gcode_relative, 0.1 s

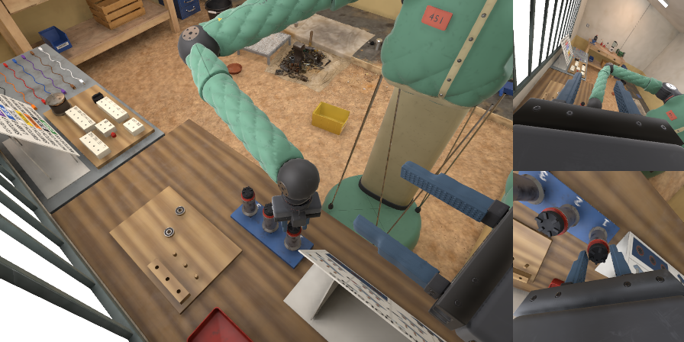R 686 -91 146, -1 0 -100, -70 72 1, 41. L 839 93 637, -18 -98 -10, -95 15 26, 60. Base. Camera 1029 100 888, -45 -41 -79, -62 78 -5

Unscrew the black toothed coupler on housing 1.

T1 G91 G1 X-0.3 Y0.6 Z-0.4 A0.0 B0.1 C-11.7 S40.8
